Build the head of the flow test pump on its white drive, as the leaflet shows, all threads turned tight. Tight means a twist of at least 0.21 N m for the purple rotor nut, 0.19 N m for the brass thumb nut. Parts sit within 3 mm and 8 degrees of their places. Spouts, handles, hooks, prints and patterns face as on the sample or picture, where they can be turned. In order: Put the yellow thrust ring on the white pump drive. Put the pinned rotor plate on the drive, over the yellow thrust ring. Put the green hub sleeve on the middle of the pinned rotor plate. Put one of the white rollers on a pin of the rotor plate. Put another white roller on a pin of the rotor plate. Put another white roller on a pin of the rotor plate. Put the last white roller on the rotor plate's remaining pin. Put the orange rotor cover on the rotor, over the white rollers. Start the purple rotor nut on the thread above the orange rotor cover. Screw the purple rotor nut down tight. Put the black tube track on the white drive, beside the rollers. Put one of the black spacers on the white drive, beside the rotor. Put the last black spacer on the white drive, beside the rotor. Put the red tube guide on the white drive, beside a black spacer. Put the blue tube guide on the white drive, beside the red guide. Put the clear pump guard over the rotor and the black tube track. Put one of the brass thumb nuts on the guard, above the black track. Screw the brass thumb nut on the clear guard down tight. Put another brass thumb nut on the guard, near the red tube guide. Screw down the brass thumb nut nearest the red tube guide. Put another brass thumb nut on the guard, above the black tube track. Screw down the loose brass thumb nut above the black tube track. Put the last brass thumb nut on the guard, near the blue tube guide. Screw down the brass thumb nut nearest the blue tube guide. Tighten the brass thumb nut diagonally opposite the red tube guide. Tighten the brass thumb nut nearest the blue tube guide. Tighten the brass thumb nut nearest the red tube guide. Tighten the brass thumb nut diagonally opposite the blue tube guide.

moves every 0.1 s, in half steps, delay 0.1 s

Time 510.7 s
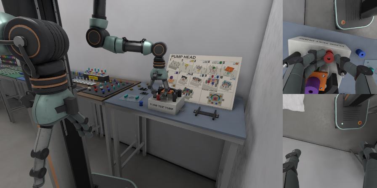C521 R458555314500600500523500597126t500425646i512574647m488574647e382475320 L523567432500600500408500539019t500518645i512482646m488482646e447495450

L496480505500504500500t500502500m500498500
L492464507500508500500t500504501i500496501m500496501
L483456510500518500500
L473456518500530500500m500497500
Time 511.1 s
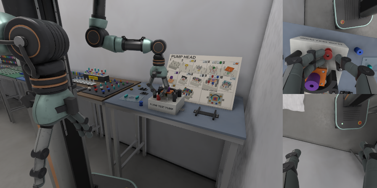C521 R458555314500600500523500597126t500425646i512574647m488574647e382475320 L522562433500600500410500544025t500522645i512480646m488479647e444494451

L468458521500534500500
L467460523500536500500t500501500i500499500
L467472523500536500500
L468486521500536500500
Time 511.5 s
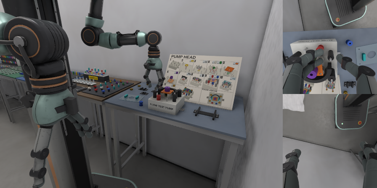C521 R458555314500600500523500597126t500425646i512574647m488574647e382475320 L515553437501600500424500565028t500523646i512478647m488477646e437492457

L471502521500534500500
L469518522500534500500
L468534521500534500500
L468548521501536502500
